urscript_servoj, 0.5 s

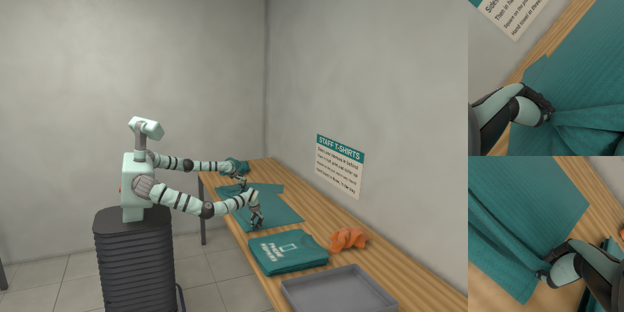R joints 66 33 -38 54 81 -97 52, 630 -225 26, -41 -1 -91, 91 2 -41, 1, tips 14 34 103, 18 47 105, 4 47 104. L joints 68 33 -35 38 64 -59 26, 730 283 34, 0 0 -100, -100 4 0, 0, tips 12 -45 100, 19 -46 105, 4 -40 103. Torso joints 225. Base. Camera 84 -1703 960, 27 91 -31, 96 -29 -1
servoj([1.1483, 0.5768, -0.6672, 0.9418, 1.4116, -1.6965, 0.9076]) # right
rq_move(252) # right
set_thumb([0.014, 0.034, 0.103]) # right
set_index([0.018, 0.047, 0.105]) # right
set_middle([0.004, 0.047, 0.104]) # right
servoj([1.1927, 0.5688, -0.6181, 0.6561, 1.1204, -1.0326, 0.4466]) # left
rq_move(255) # left
set_thumb([0.012, -0.045, 0.100]) # left
set_index([0.019, -0.046, 0.105]) # left
set_middle([0.004, -0.040, 0.103]) # left
set_torso([0.225])
set_base([0.000, 0.000, 0.0000])

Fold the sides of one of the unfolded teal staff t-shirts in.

servoj([1.1193, 0.6045, -0.6660, 1.0301, 1.3673, -1.6518, 0.9341]) # right
rq_move(255) # right
set_thumb([0.014, 0.031, 0.103]) # right
set_index([0.017, 0.050, 0.105]) # right
set_middle([0.003, 0.051, 0.105]) # right
servoj([1.1762, 0.5783, -0.6196, 0.6879, 1.0962, -0.9981, 0.4580]) # left
set_thumb([0.014, -0.040, 0.101]) # left
set_index([0.017, -0.043, 0.103]) # left
set_middle([0.004, -0.047, 0.104]) # left
